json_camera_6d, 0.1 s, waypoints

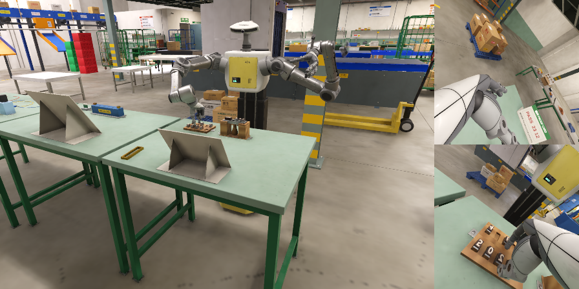R -124 -135 1589, 2 92 39, 46 -35 81, 22, tips 14 24 134, 17 77 135, 7 47 80, -11 43 71. L 430 -410 1347, -88 38 -30, -48 -68 55, 104, tips 9 10 133, 25 -112 135, 6 -113 135, -11 -113 131. Base. Camera 540, -2 -92 -39
{"right": {"position": [-0.124, -0.135, 1.589], "rotation": [-0.887, -0.166, 0.431, 0.461, -0.354, 0.814], "gripper": 0.022, "thumb": [0.014, 0.024, 0.134], "index": [0.017, 0.077, 0.135], "middle": [0.007, 0.047, 0.080], "ring": [-0.011, 0.043, 0.071]}, "left": {"position": [0.430, -0.410, 1.347], "rotation": [-0.005, -0.629, -0.777, -0.480, -0.680, 0.554], "gripper": 0.104, "thumb": [0.009, 0.010, 0.133], "index": [0.025, -0.112, 0.135], "middle": [0.006, -0.113, 0.135], "ring": [-0.011, -0.113, 0.131]}, "base": [0.000, 0.000, 0.000]}

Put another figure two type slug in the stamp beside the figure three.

{"right": {"position": [-0.124, -0.123, 1.594], "rotation": [-0.887, -0.166, 0.431, 0.462, -0.353, 0.814], "gripper": 0.020, "thumb": [0.014, 0.026, 0.134], "index": [0.017, 0.075, 0.135], "middle": [0.007, 0.047, 0.080], "ring": [-0.011, 0.044, 0.071]}, "left": {"position": [0.430, -0.411, 1.347], "rotation": [-0.005, -0.630, -0.777, -0.480, -0.680, 0.555], "gripper": 0.104, "thumb": [0.009, 0.010, 0.133], "index": [0.025, -0.112, 0.135], "middle": [0.006, -0.113, 0.135], "ring": [-0.011, -0.113, 0.131]}, "base": [0.000, 0.000, 0.001]}
